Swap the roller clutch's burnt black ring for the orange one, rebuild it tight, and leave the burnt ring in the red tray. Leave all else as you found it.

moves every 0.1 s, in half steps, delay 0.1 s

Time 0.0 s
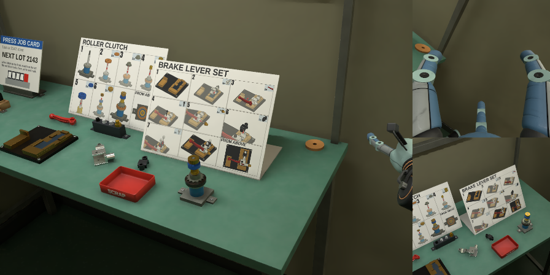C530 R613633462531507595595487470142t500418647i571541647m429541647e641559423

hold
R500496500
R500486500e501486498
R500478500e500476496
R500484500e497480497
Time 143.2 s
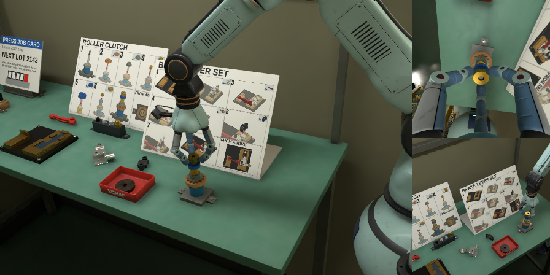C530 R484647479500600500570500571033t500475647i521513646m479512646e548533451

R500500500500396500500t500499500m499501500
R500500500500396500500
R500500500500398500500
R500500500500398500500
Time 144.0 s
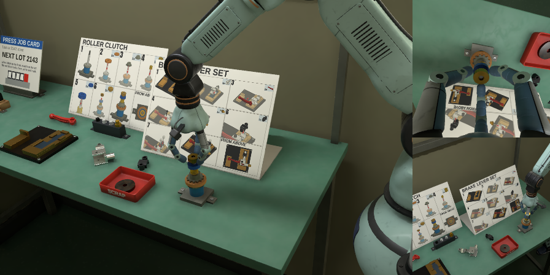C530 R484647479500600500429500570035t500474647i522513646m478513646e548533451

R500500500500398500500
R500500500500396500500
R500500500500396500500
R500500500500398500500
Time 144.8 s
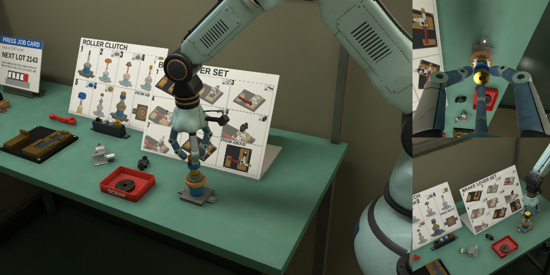C530 R484647479500600500429500430035t500474647i522513646m478513646e548533451

R500500500500398500500
R500500500500398500500
R500500500500398500500
R500500500502398501500
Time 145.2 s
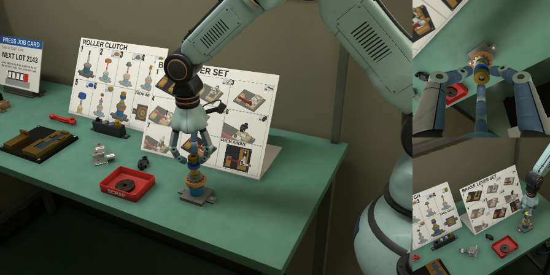C530 R484647479500600500499500400035t500474647i522513646m478513646e548533451

R500500500502398501500
R501500498500396500500
R501500498500404500500
R500500500500442500500
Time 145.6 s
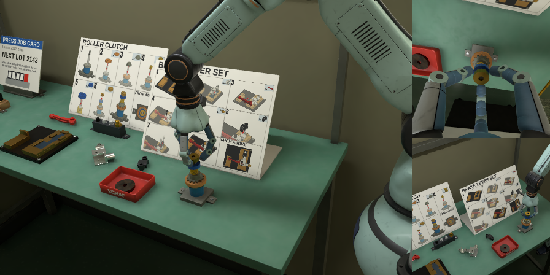C530 R484647479500600500570500429035t500474647i522513646m478513646e549533451

hold
R500500500500498500500
hold
Rt500505500i496498500m504498500
R500500500500502500500
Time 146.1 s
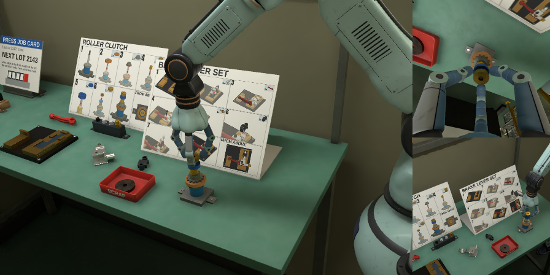C530 R484647479500600500581500441035t500474647i522513646m478513646e549533451

R500500500500506500500t500505500i496498500m504498500
R500500500500512500500t500502500i498499500m502499500
R500500500500522500500t500504498i495497498m505497498
R500502500500544500500t500508496i490494495m510494495
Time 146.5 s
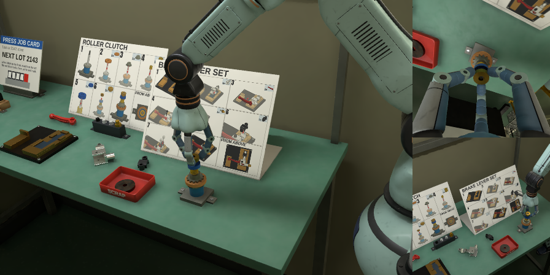C530 R484647479500600500577500436027t500479647i519511647m481511647e549533451

R500502500500570500500t500511495i486493493m513492493
R500500500500590500500
R500500500500602500500t500509496m511492494
R500500500500608500500
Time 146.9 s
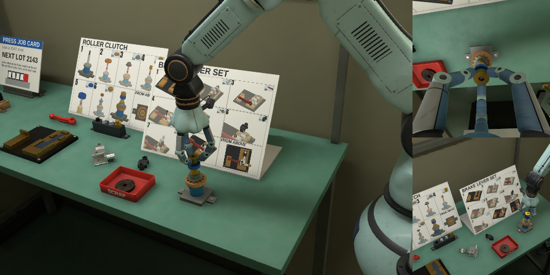C530 R484648479500600500530500405024t500480646i518510646m483511646e548533451

R500500500500610500500
R500500500498610499500
R500500500497610501500
R500500500499610502500
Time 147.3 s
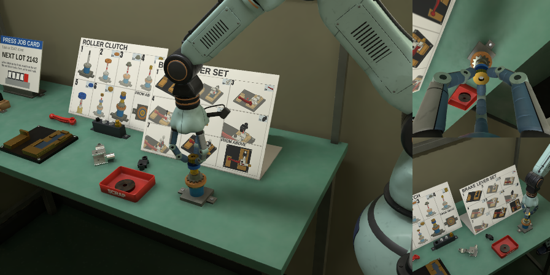C530 R484648479500600500441500420024t500480646i517510646m483510646e548533451

R500500500500608500500
R500500500500608500500
R499500502500610500500
R499500502500608500500
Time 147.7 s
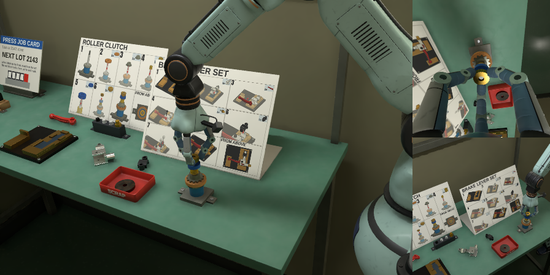C530 R484648479500600500402500480024t500480646i517510646m483510646e548533451

R500500500500608500500
R500500500499610502500
R500500500499610502500
R500500500500610500500
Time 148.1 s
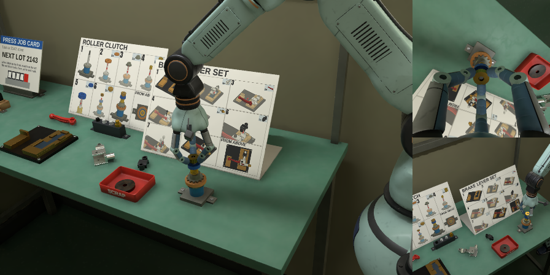C530 R484648479500600500425500566024t500480646i518510646m483510646e548533451

R499500502500610500500
R499500502499610502500
R500500500499610502500
R500500500500610500500
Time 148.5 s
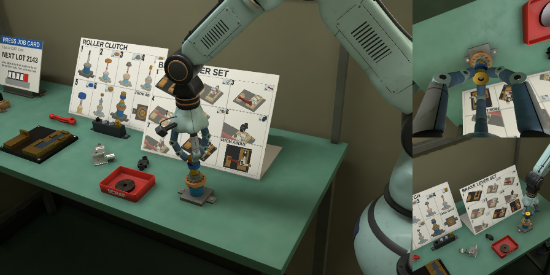C530 R484648479499600500489500599024t500480646i517509646m482510646e548533451

R500500500500610500500
R500500500500610500500
R500500500500610500500
R500500500500608500500
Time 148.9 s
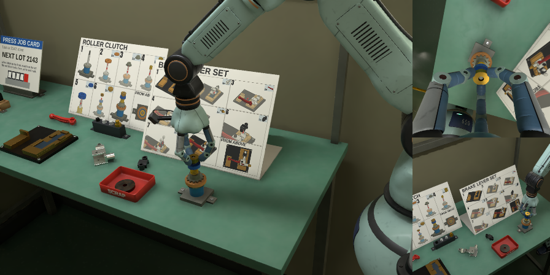C530 R484648479500600500567500575024t500480646i517510646m482510646e548533451

R500500500499608502500
R500500500499608502500
R500498500500602500500
R500500500500562500500
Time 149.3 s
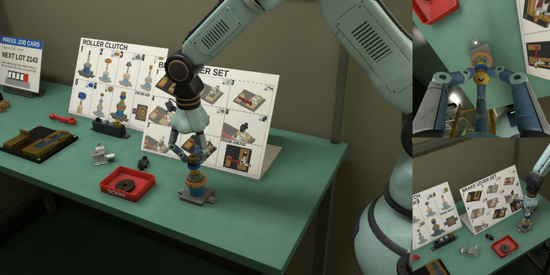C530 R484648479499600500600501503024t500480646i517510646m482510646e548533451

R500500500500522500500i488495494m511491494
hold
hold
R500498500500496500500t500507497i491496496m508494496
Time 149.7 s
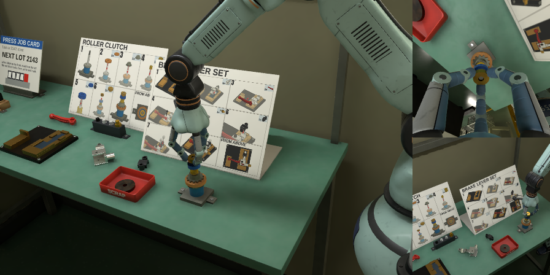C530 R484648479499600500599501484024t500480646i517510646m482509646e548533451

R500498500500486500500t500502499i497498499m503498499
R500500500500460500500t500499500i501500500m499501500
R500498500500434500500t500497500i503501500m498502500
R500498500500414500500t500497500i503501500
